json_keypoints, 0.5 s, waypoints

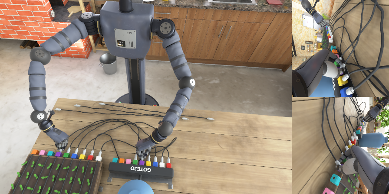R 682 -278 49, 53 -11 -84, -7 98 -17, 0, tips 16 37 125, 16 59 126, 7 45 63, -10 43 56, -22 42 51. L 660 182 49, 52 1 -85, -4 100 -1, 0, tips 16 -37 124, 16 -59 126, 7 -45 63, -11 -43 56, -22 -42 51. Base. Camera 971 241 990, -61 -8 -79, -14 99 1
{"right": {"points": [618.0, -264.8, 149.3, 682.5, -287.4, 50.2, 681.1, -267.8, 46.8], "thumb": [16.1, 36.8, 124.8], "index": [15.7, 58.6, 125.7], "middle": [6.6, 44.9, 62.6], "ring": [-10.1, 42.9, 56.0], "little": [-22.3, 42.1, 50.8]}, "left": {"points": [597.3, 180.7, 150.9, 659.9, 192.3, 48.7, 660.7, 172.3, 48.9], "thumb": [16.5, -37.0, 124.3], "index": [16.2, -58.7, 125.8], "middle": [6.7, -44.7, 63.2], "ring": [-10.5, -42.7, 56.0], "little": [-22.1, -42.1, 50.8]}, "base": [0.0, 0.0, 0.000]}

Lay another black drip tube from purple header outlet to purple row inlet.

{"right": {"points": [615.4, -266.1, 147.2, 680.6, -292.5, 49.0, 678.8, -265.9, 44.4], "thumb": [15.7, 31.3, 124.9], "index": [14.6, 64.1, 126.1], "middle": [6.6, 45.1, 63.4], "ring": [-10.2, 42.9, 55.7], "little": [-22.0, 42.3, 50.9]}, "left": {"points": [593.9, 180.8, 148.9, 656.9, 195.9, 47.0, 658.1, 169.4, 47.2], "thumb": [17.1, -32.1, 124.5], "index": [16.8, -63.8, 126.2], "middle": [6.6, -44.7, 63.7], "ring": [-10.7, -42.9, 55.7], "little": [-21.7, -42.1, 50.8]}, "base": [0.6, 0.0, 0.000]}
